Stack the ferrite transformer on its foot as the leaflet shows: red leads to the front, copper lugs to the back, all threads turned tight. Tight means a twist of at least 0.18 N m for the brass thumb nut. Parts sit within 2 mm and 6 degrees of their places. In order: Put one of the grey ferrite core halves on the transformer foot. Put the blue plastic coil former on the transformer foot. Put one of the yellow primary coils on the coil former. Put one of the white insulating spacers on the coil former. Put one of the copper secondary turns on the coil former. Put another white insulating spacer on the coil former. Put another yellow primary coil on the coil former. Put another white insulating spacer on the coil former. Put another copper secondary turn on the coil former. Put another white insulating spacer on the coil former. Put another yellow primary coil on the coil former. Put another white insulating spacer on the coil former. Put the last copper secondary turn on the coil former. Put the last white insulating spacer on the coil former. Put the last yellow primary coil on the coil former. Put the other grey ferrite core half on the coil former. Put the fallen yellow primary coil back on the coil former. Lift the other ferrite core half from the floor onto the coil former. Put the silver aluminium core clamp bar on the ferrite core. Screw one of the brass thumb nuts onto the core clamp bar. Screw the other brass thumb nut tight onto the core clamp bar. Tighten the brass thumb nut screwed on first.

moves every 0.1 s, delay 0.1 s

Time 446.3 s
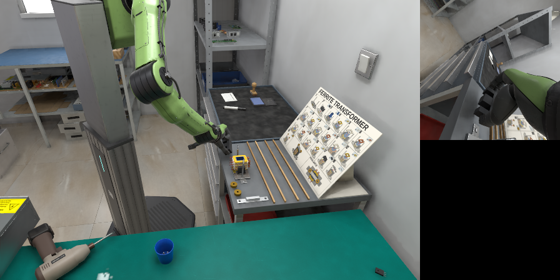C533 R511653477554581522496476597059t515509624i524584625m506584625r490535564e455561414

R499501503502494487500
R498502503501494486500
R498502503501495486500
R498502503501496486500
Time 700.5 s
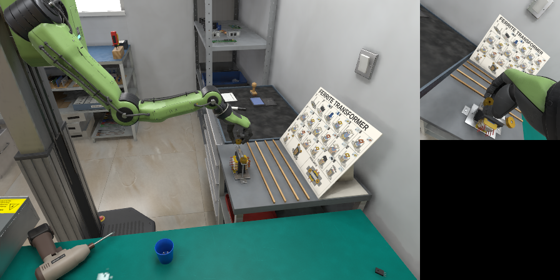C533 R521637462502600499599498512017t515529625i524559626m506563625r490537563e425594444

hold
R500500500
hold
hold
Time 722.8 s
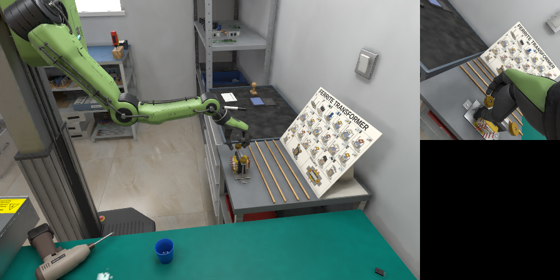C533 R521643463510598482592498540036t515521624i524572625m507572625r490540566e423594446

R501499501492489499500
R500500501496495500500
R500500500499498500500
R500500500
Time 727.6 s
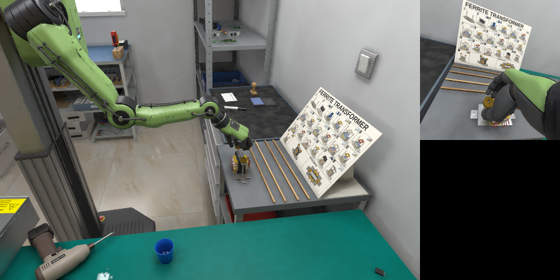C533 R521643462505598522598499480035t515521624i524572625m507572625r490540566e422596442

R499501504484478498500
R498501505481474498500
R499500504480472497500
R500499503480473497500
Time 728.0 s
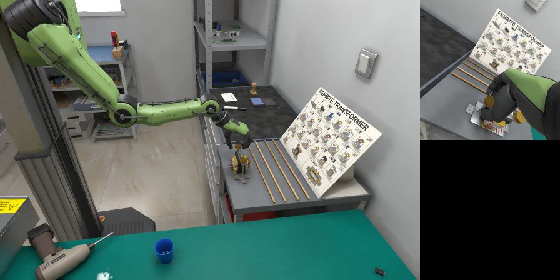C533 R521644463504600500599496513035t515522624i524572625m507572625r490540566e423595444

R500499503482476497500
R501499502486481498500
R501499502490486498500
R500499501494492499500
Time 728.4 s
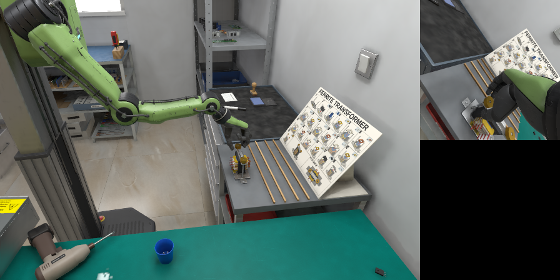C533 R521643463512597477589500547035t515522624i524572625m507572625r490540566e424594446

hold
R500500500
R500500500500500500500
hold
Rt500505500i500495500m500495500
hold
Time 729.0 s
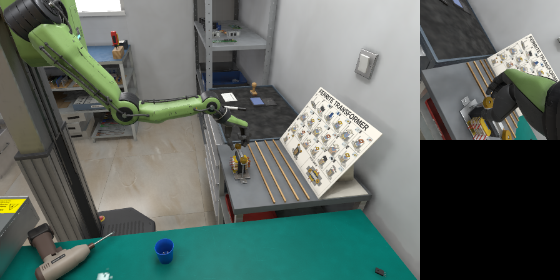C533 R521643463513596476587500549035t515522624i524572625m507572625r490540566e424594447

Ri500495500m500495500
Rt500504500i500495500m500495500
Rt500504500i500495500m500495500
Rt500504500i500495500m500495500
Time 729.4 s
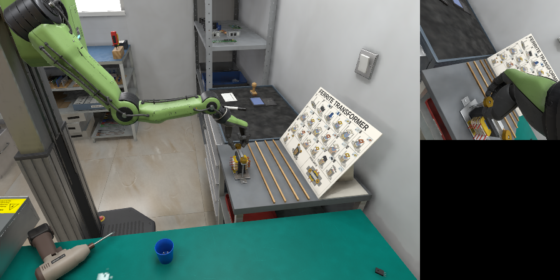C533 R521643463513596476587500549023t515527624i524565625m507565625r490540566e424594446

Rt500499500m500495500
Rt501508498i499496499m500497498
R500500500t502522492i498490496m499491495r500500497
Rt504535485i497484493m499485492
R500499500501502500500t505536484i498482493m499484492r500500497
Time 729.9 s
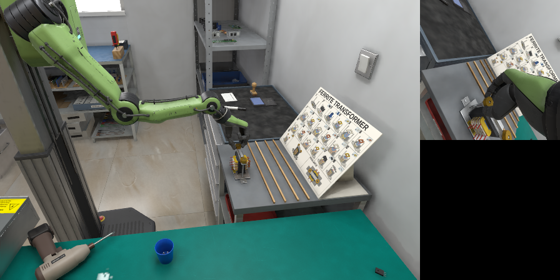C533 R521643463513596476587501549017t515530624i523562625m506561625r490540564e424594446

R501499500504506501500t505535484m499484492r500500497
R501499499507510502500i497482493
R501499499510514503500r500500497
R502499499512517503500r500501497
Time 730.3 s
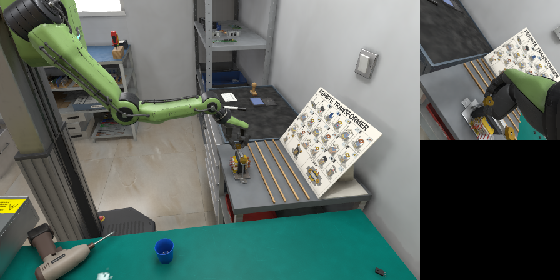C533 R521643463508598484593499536016t512530623i523561625m506561624r490540561e424594446

R502498498513519503500
R501498497513519503500t511535484r500501497
R501499497513519502500
R501499496513519501500
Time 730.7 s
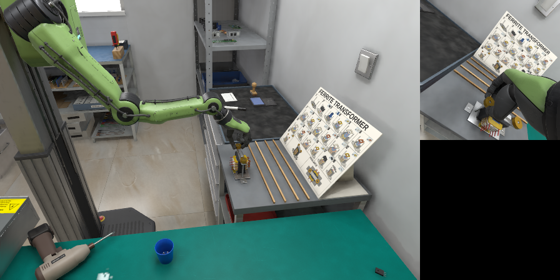C533 R521643463502600500599498512015t508531623i523560625m506562625r490542557e425594445

R500499496513519501500t516535484m499482492r500501499
R500500496512518501500
R500500496511515500500t518535484m499481491r500501499
R500500496509512500500
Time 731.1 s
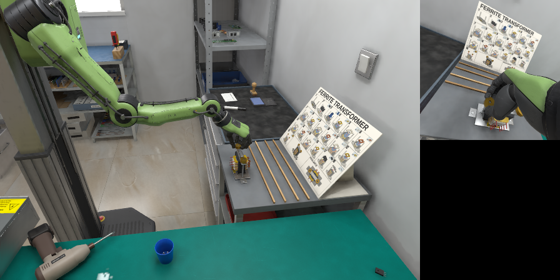C533 R522643463504598519599500484016t511530623i523559625m506563625r490543556e423595443

R500500497507509500500
R500501497504506500500
R500501497502503500500
Rt515536483m498480490
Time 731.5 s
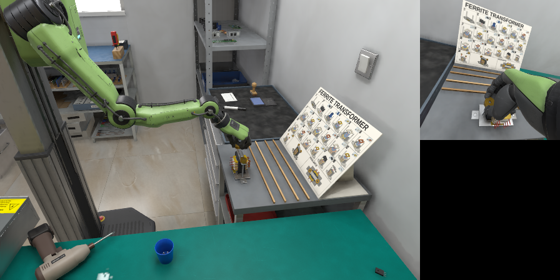C533 R522643463506596526597501475016t511530623i523559625m507563625r490543555e422596442

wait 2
R500500498t508519494i499493497m498489496
Rt499500500i499500500m499500500
Rt500499500i500502500m499501500
Rt500498500i499503500m500502500
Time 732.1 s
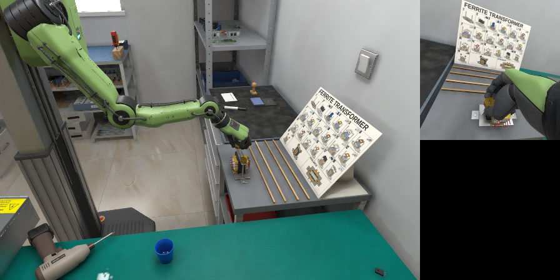C533 R522643463506596526597501475020t510528624i524561625m508565625r490543555e422596442

Rt501497500i500503500m500503500
Rt502493500i500508500m500507500r500499503
Rt503493500i500509500r500498506
Rt503496500m499504500r500497507
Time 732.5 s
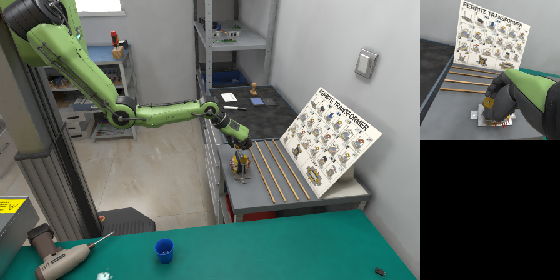C533 R522643462506596526597501474033t512522624i524569625m508571625r490542558e422596442

Rt502500500r500499506
Rr500500504
R499500501497497500500r500500503
R499501502493490500500
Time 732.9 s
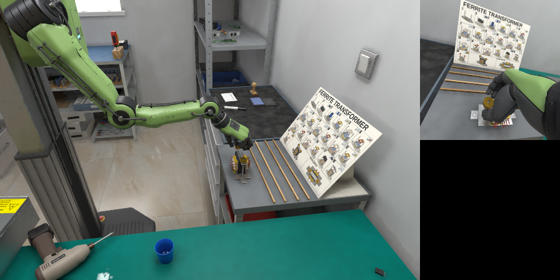C533 R521643462505597524597501476036t514522624i524572625m507572625r490540565e422596442

R499500503487483499500
R499500504483476498500
R500500504481473498500
R501499503481474498500
